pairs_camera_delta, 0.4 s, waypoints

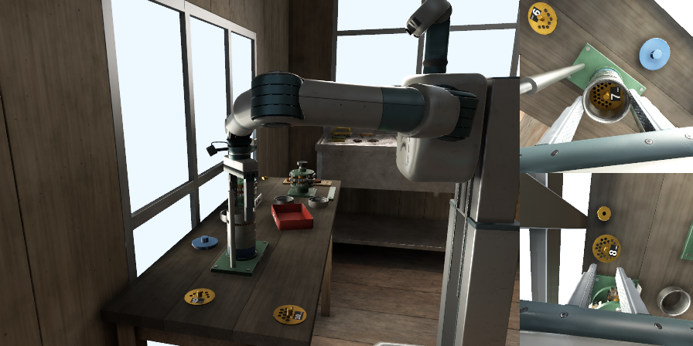R -79 3 1797, 2 97 22, 97 4 -24, 38. L -56 117 1146, 1 97 23, -51 -19 84, 85. Base. Camera 1323, -1 -97 -23

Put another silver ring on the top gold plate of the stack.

R: position x=+2 y=+44 z=+40 rotation rx=+0.4 ry=+0.0 rz=+0.4 | L: position x=+0 y=-1 z=-1 rotation rx=-0.2 ry=+0.2 rz=+0.1 grip=-10 | base forward=+0 left=+0 turn_left=+0.0
